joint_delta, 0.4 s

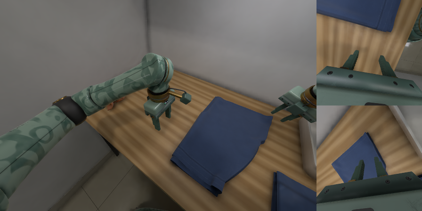R joints 103 75 -92 103 -128 91 -124, 534 -444 893, 26 -7 -96, -79 -59 -17, 30. L joints 78 16 -62 105 128 -138 13, 451 21 891, -7 -13 -99, -86 50 -1, 60. Torso joints 227. Base. Head 7 47. Camera 195 9 1259, 67 8 -74, 12 -99 0

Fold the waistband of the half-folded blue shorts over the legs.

R520493514588479617668520 B500500500
